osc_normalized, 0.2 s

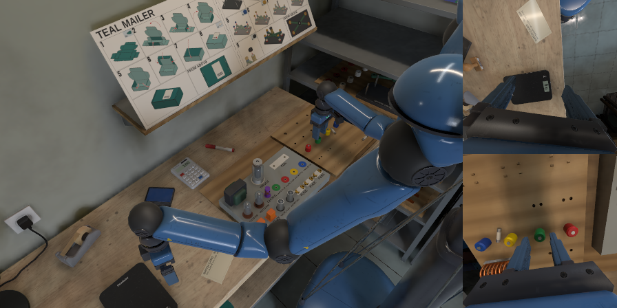R 440 -336 895, 0 0 -100, 17 99 0, 40. L 501 495 1046, 0 0 -100, -86 50 0, 94. Base. Camera 85 670 1880, 44 -52 -73, -80 -59 -7

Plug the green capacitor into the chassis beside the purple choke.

[0.000, 0.000, -0.080, 0.000, 0.000, 0.000, 0.15, 0.000, 0.000, 0.000, 0.000, 0.000, 0.000, -1.00, 0.000, 0.000, 0.000]
